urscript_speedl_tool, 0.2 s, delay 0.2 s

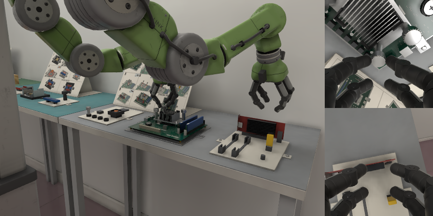R 338 172 741, 30 90 30, 71 0 -71, 30, tips 18 -23 147, 18 23 147, -18 23 147, -18 -23 147. L 5 231 981, -5 97 25, -98 0 -21, 18, tips 18 16 147, 18 -18 146, -18 -16 147, -18 16 147. Base. Camera 1192, 0 25 97, 100 -1 0

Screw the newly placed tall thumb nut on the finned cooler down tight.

speedl(in_tool([0.000, 0.000, 0.000, 0.00, 0.00, 0.00]), a=5) # right
rq_move(195) # right
set_thumb([0.000, 0.000, 0.000]) # right
set_index([0.000, 0.000, 0.000]) # right
set_middle([0.000, 0.000, 0.000]) # right
set_ring([0.000, 0.000, 0.000]) # right
speedl(in_tool([0.000, 0.000, 0.000, 0.00, 0.00, -0.02]), a=5) # left
rq_move(255) # left
set_thumb([0.000, -0.054, -0.035]) # left
set_index([0.000, 0.073, -0.051]) # left
set_middle([0.000, 0.074, -0.052]) # left
set_ring([0.000, -0.074, -0.052]) # left
set_base([0.000, 0.000, 0.00])
